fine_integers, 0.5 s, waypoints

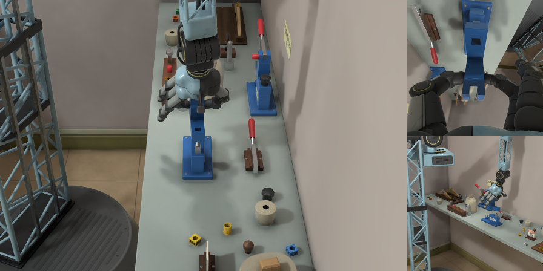R 514 51 183, -18 38 -91, -91 -41 1, 29, tips 0 -29 158, 30 95 176, 0 23 160, -30 95 177. Base. Camera 1033 -1218 1136, -29 74 -61, 93 37 1
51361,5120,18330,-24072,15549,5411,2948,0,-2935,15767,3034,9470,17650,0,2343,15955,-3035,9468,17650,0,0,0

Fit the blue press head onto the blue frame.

51440,5423,17869,-23653,15863,5364,1451,0,-1493,15112,3034,9434,17665,0,25,14712,-3034,9435,17665,-1,0,0
